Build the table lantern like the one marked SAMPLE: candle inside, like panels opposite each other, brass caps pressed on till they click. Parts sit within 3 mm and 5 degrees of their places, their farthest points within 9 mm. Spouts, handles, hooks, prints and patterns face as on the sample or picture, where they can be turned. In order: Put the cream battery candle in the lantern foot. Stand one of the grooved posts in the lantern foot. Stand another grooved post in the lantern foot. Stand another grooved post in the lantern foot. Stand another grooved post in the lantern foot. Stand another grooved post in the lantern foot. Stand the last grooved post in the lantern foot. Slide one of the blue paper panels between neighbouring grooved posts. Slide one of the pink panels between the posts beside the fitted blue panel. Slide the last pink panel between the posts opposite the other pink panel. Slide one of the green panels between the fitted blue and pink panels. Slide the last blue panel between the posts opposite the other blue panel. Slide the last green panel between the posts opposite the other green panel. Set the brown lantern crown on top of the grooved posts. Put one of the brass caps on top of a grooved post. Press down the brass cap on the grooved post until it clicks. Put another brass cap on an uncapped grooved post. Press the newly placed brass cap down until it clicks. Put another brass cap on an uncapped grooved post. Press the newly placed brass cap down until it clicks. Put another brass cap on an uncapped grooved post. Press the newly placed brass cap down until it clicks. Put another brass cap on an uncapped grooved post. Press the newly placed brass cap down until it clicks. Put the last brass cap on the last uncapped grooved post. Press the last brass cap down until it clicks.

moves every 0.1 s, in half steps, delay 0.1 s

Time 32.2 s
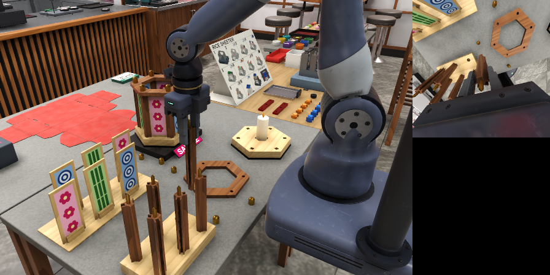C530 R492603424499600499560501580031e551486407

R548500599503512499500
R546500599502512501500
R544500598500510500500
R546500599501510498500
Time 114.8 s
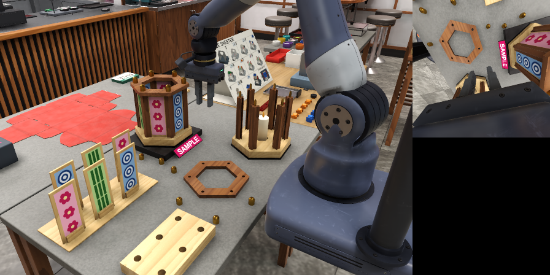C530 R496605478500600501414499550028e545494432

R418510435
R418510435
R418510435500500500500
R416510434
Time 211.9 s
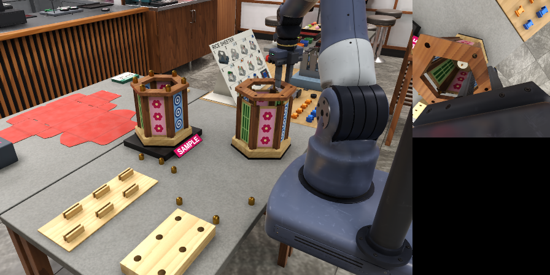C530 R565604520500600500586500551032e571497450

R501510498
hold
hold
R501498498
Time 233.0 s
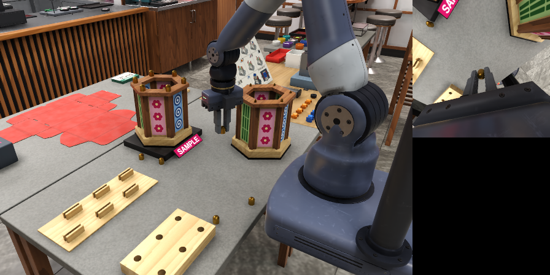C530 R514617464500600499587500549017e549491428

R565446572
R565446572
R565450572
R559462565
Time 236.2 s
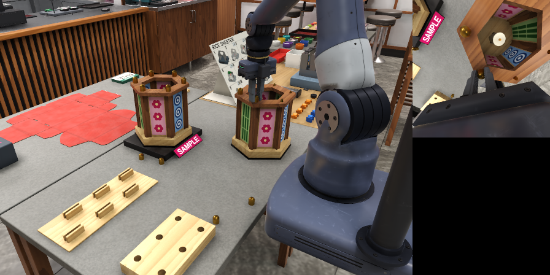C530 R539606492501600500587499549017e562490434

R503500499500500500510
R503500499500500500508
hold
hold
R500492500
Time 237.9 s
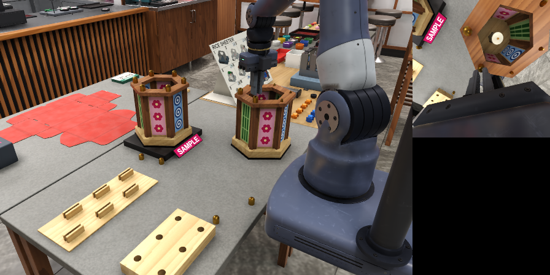C530 R539600491501600500587499549004e563488430

hold
R500502500
R500508500
R500516500
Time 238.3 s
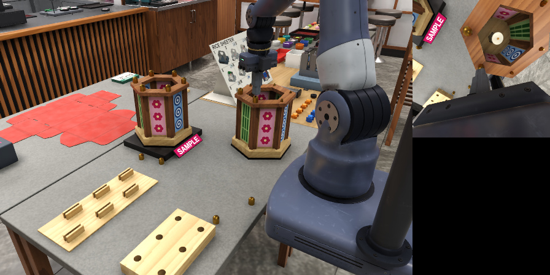C530 R539600491501600500587499549000e563488431

R500520500
R501520498
R503526499
R503528497
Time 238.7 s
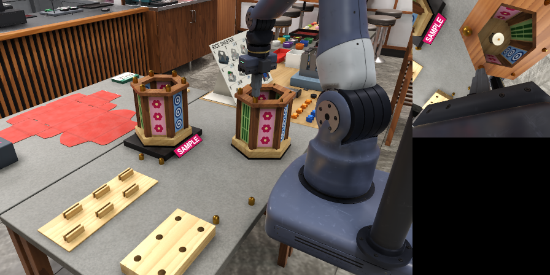C530 R539602492500600501587499549000e563489432

R503528499
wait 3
R503530497
R503532497
hold
hold
R503516497
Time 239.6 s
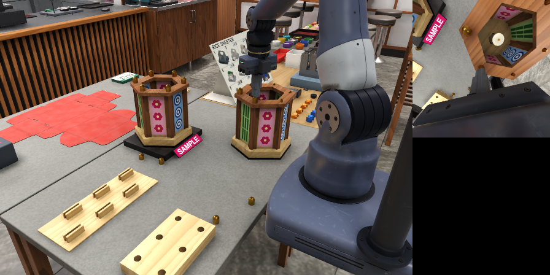C530 R539602492500600501587499549000e563489432

R502496494
R501470487498502499500
R500452478500504500540
R497474458501506498540
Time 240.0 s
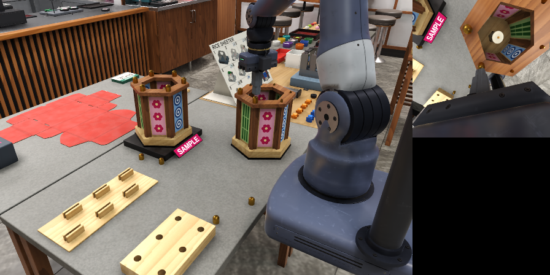C530 R539598490501600500587500549000e564488430

R493514440501506498540
R491548428500508500532
R492566420500510500500
R493574418500510500500
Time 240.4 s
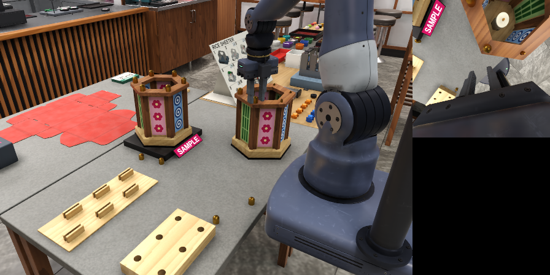C530 R537603477501600500590499544032e565486422

R493576418500510500500
R492576420499510502500
R492574420499508502500
R493576418498508499500
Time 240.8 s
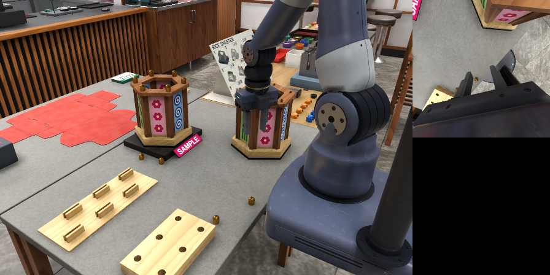C530 R536620459501600500593499537042e560487424

R490576419498510499500
R490576419500510500500
R493574422500510500500
R495570430499510502500
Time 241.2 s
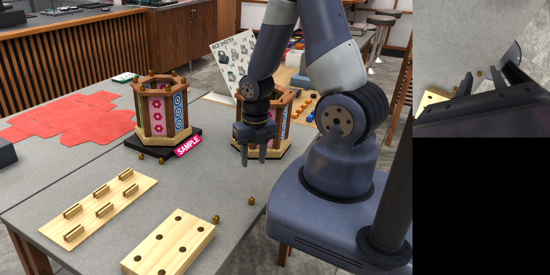C530 R534636441502600500595498530042e545493431

R493560440499508502500
R495544457499504502500
R498528478499502502500
R503518493500502500500
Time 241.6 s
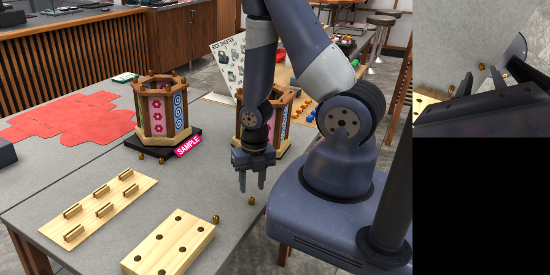C530 R532648430501600499597499526042e527504434

R503510499
R502504501
hold
hold
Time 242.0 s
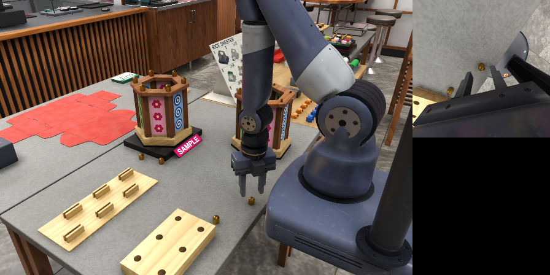C530 R532650429501600499597499525042e523507435

R502510501500500500500
R502522501
R502532501
R502534501
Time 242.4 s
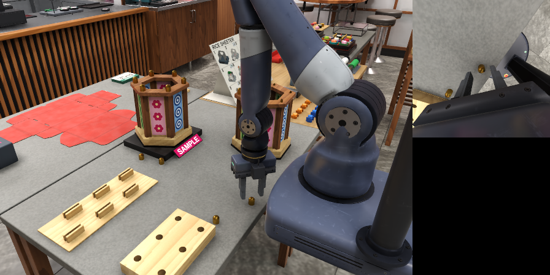C530 R532653429501600499597499525042e521510437

R502526501
R502516501
R500506500
hold
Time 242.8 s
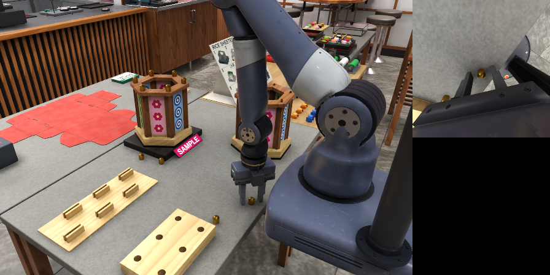C530 R532658430501600499597499525042e516517441

hold
R502500501500500500460
R502500501500500500460
R502500501500502500460
R502500501500502500468
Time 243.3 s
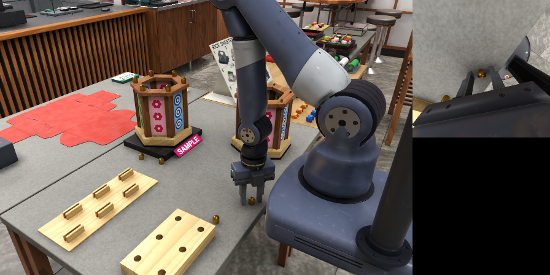C530 R532658430501600499597499525032e516517441

hold
hold
hold
hold
R501482498
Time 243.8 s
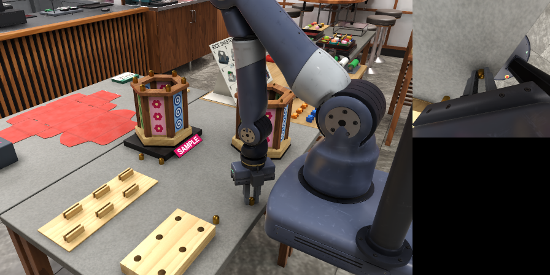C530 R532658430501600499597499524016e516517441

R502462501
R506436511
R512418526
R522416545
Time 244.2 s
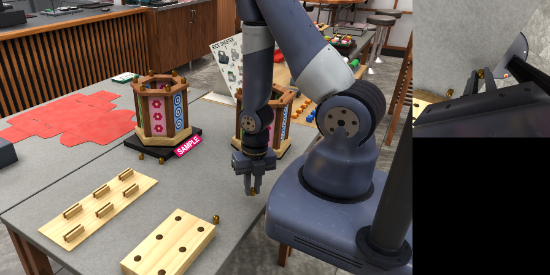C530 R533648431501600499597499524016e524508437

R528422560
R532432572498500499500
R536434580
R536436580500500500500
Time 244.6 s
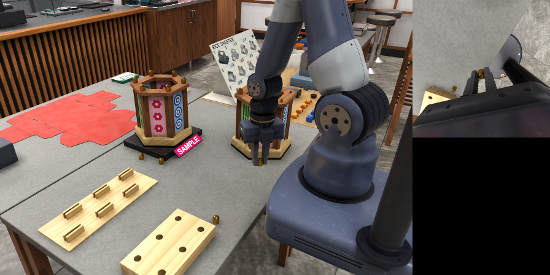C530 R539632445501600498597500524016e548492431

R536438580
R536438580
R535436582
R535436582
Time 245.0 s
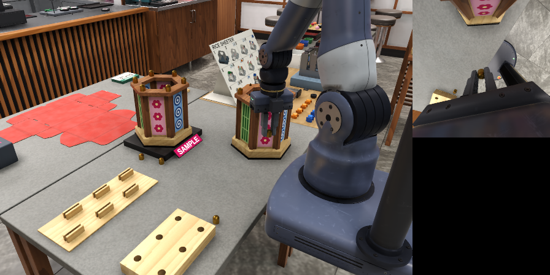C530 R547618462501600498597500524016e563487425

R536438580
R536438580
R534440579500500500500
R532456574
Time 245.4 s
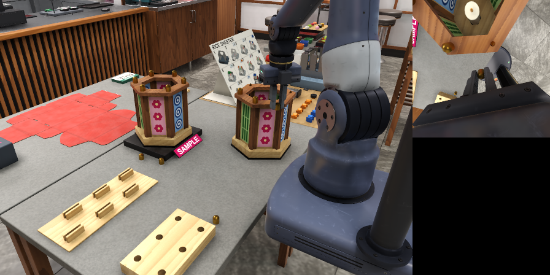C530 R555604479501600498597500524016e569485423

R528478562
R520496544
R510506523
R503510510
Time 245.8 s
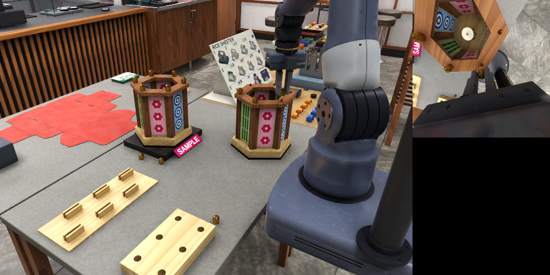C530 R560600491501600498597500524016e571487428

R500508504
R500504500
hold
hold
hold
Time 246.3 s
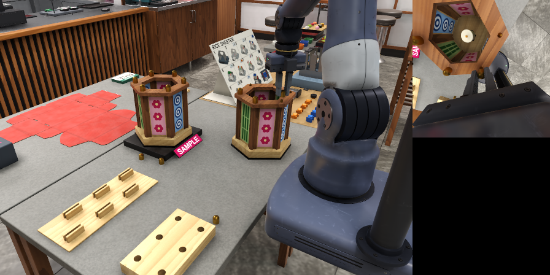C530 R560601492501600498597500524016e570487430

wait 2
R501506498501500498500
R501512498
R500518500503502499500
R502518501
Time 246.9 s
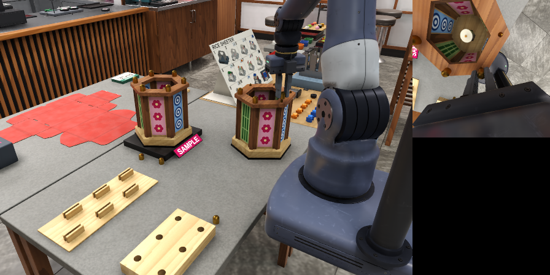C530 R560603492502600499597499524016e570488431

R503514499
R503508499
hold
hold
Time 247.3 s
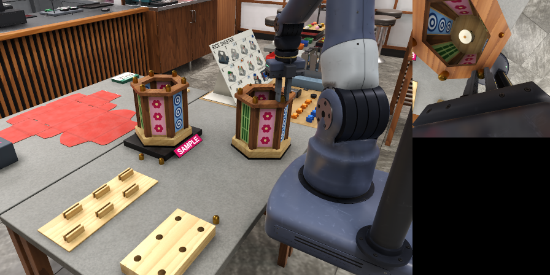C530 R560606492502600500597498523016e570488433

hold
R501500498500500500510
R501500498500500500508
hold
hold
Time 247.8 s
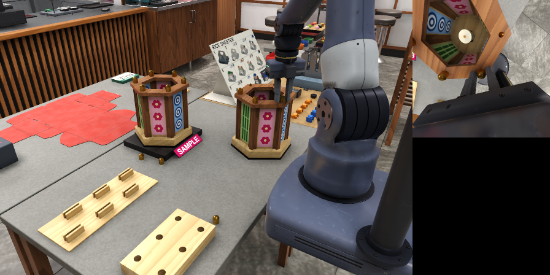C530 R560606492502600500597498523024e570488433

R500492500
R500482500
R501474498
R501472498
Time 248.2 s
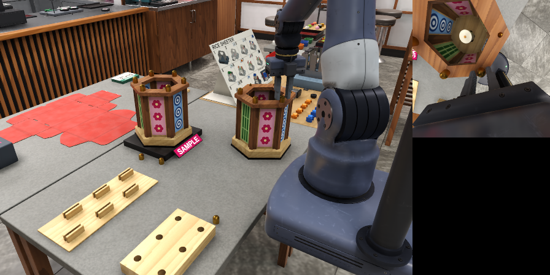C530 R560604492502600500597498523024e570488431

R501478498
R500488500
hold
hold
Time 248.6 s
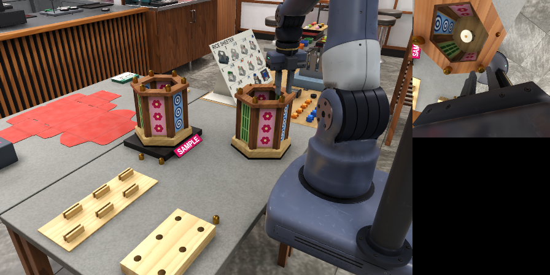C530 R560600492502600500597498523024e571487428

R501500498500500500475
hold
hold
R500500500
hold
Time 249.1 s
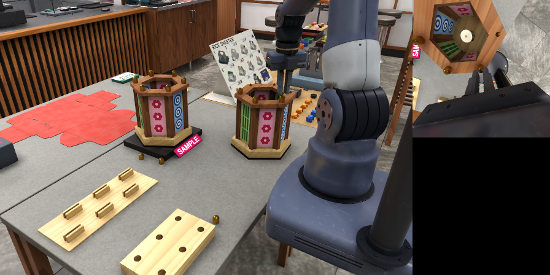C530 R560600492502600500597498523007e571487428

hold
R500504500
R500510500
R500516500
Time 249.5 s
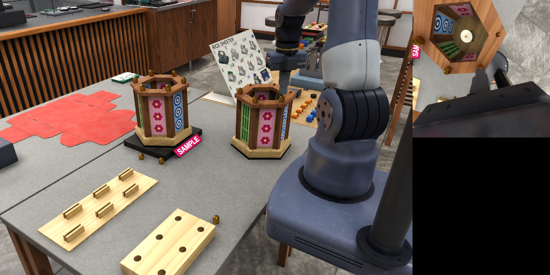C530 R560600492502600500597498523000e571487429

R503520499
R503524499
R501528498
R501530496
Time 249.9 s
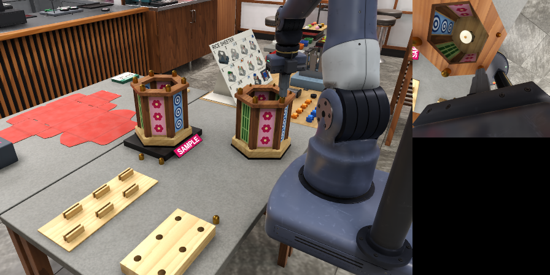C530 R561602492502600500597498523000e570487430

R501532496
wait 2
R500516496
R500498496
R495470492498502499500
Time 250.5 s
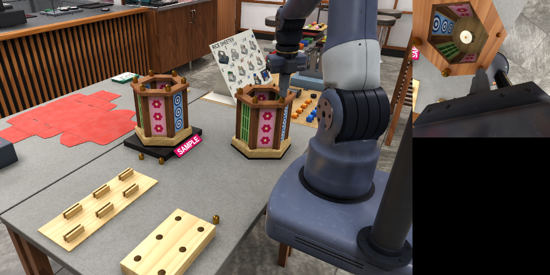C530 R560602492501600500597499523000e570487430

R485448484500506500540
R471466470500510500540
R456500458500512500540
R444528444500514500533
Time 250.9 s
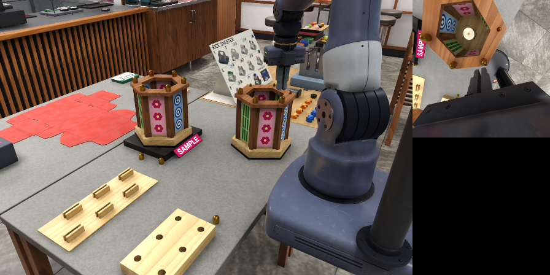C530 R557595488502600500598498519009e570485423

R439544436500518500500
R438552432500518500500
R441552430500518500500
R440554426499518502500
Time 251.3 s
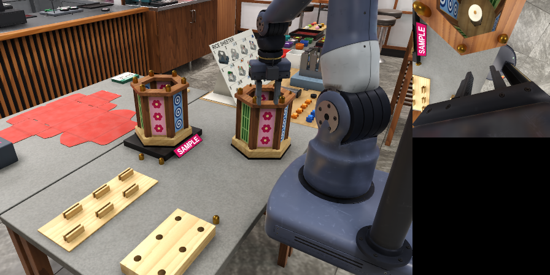C530 R544604475502600500600498507042e567485421

R442552427499518502500
R447552426501520503500
R449554425501520503500
R450554423499518502500
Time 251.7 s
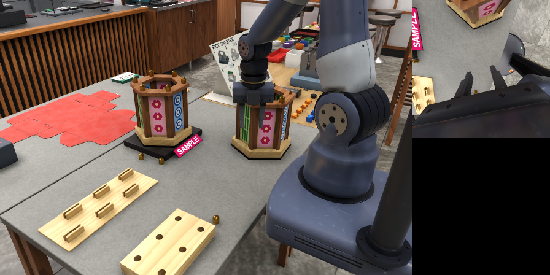C530 R532615459502600500600498493042e559486422

R452552424499518502500
R455552423500518500500
R456554419500520500500
R457554417499520502500
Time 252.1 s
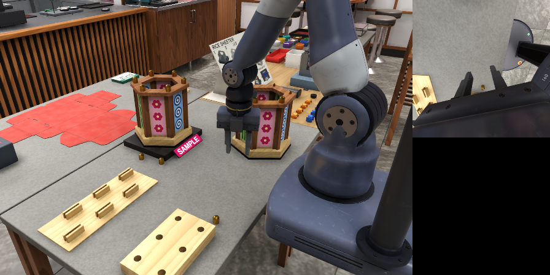C530 R521627442502600500598498479042e546490423

R460552419499518502500
R462554415499518502500
R463552417499518502500
R471548429499516502500
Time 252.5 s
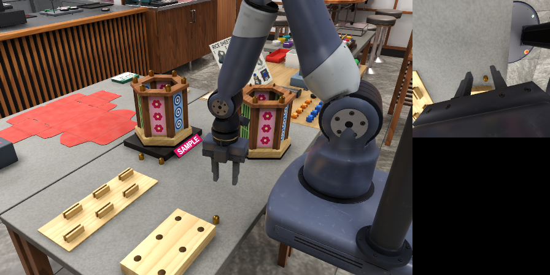C530 R512639424501600500594499465042e528498418

R478542445499512502500
R486532465499508502500
R492520482
R498512493500502500500
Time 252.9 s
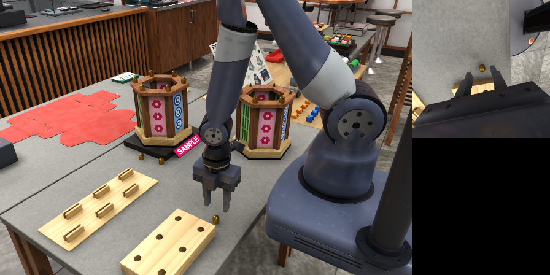C530 R507648411501600500590499457042e516506410

R501508498
hold
hold
hold
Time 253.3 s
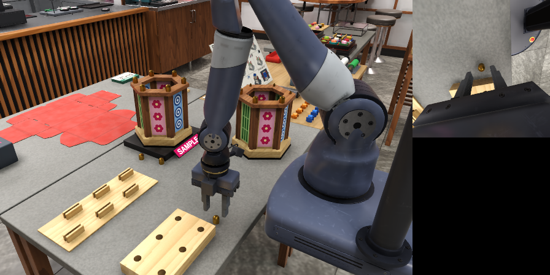C530 R507650410501600500590499456042e513507409

hold
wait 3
R504510501
R504520501
R502528501
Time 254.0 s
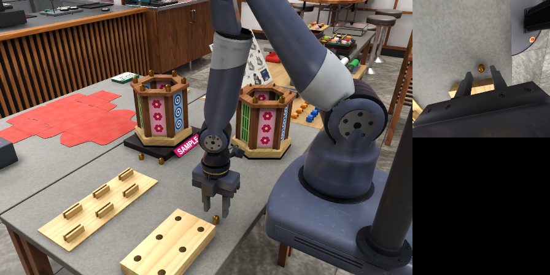C530 R507652410501600500590499456042e513508410

R502532501
R502526501
R502514501
R502506501500502500500
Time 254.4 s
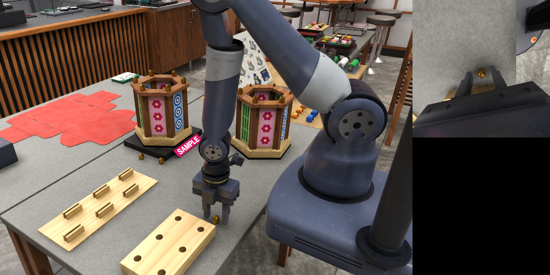C530 R507658410501600500590499456042e507514410

hold
hold
R502500501500500500460
R502500501500500500460
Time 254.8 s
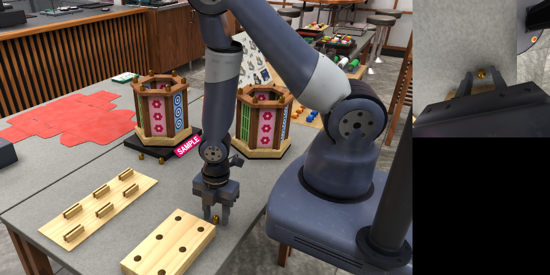C530 R507658410501600500589499455042e506515410

R500498500500500500460
hold
hold
R502500501
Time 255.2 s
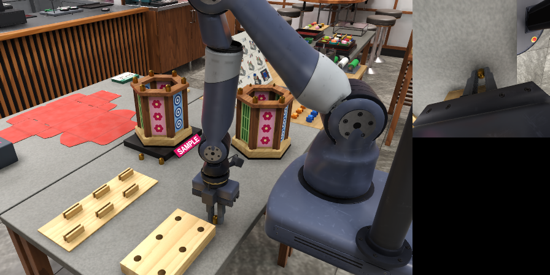C530 R507658410501600500589499455017e506515410

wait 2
R502484501
R503464503
R508436514
R513418528
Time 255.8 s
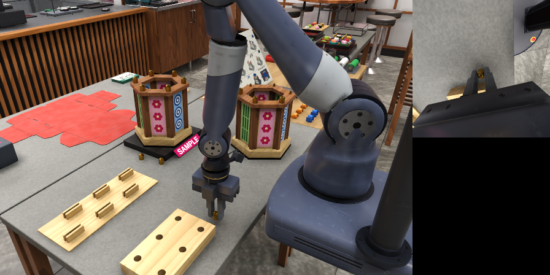C530 R507653411501600500589499455017e509511410

R522420553
R531434572
R536444584
R540450586
